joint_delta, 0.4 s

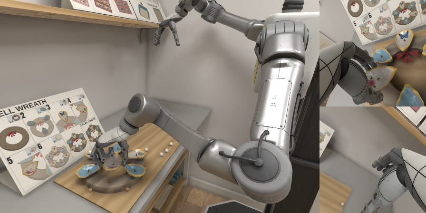R joints 103 42 -64 101 -106 95 -101, 563 16 1311, 0 0 -100, 100 0 0, 104, tips 9 -10 133, 25 112 135, 7 113 135, -11 113 131. L joints -7 51 -8 118 18 -76 58, 495 518 930, -1 0 -100, -85 -53 1, 58, tips 12 -12 134, 26 -86 136, 7 -87 135, -11 -46 61. Torso joints 845. Base. Camera 101 905 1336, 45 -82 -35, -87 -49 3

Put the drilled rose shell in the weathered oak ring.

R500501500500501500499500 L486524534461533546474485t501491499i500504500m500506499r500500500 B500500500
